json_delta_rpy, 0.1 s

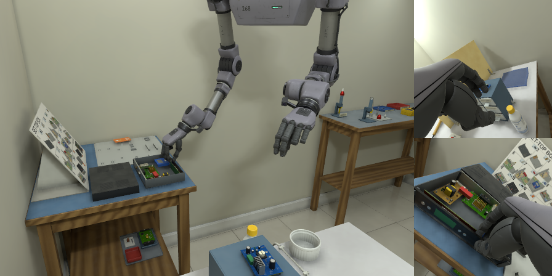R 267 -300 33, 7 -3 -100, 91 -40 8, 3, tips 14 37 124, 21 55 125, 5 55 125, -12 43 56, -28 40 51. L 403 252 257, 41 -8 -91, -91 -11 -40, 35, tips 15 -22 124, 23 -72 126, 5 -72 125, -11 -40 66, -27 -38 60. Base. Camera 1126 532 566, -75 -56 -34, -60 80 1

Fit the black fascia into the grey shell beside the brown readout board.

{"right": {"position": {"x": -0.2, "y": -0.1, "z": 1.1}, "grip": 0.15, "thumb": {"thumb_x": 0.0, "thumb_y": -1.6, "thumb_z": 0.0}, "index": {"index_x": 0.5, "index_y": 2.7, "index_z": 0.4}, "middle": {"middle_x": 0.0, "middle_y": 2.0, "middle_z": 0.0}, "ring": {"ring_x": 0.0, "ring_y": -1.0, "ring_z": 3.0}, "little": {"little_x": -0.1, "little_y": -0.5, "little_z": 2.0}}, "left": {"position": {"x": -4.5, "y": -10.2, "z": -19.9}, "rotation": {"roll": -3.0, "pitch": 0.5, "yaw": 0.8}}}
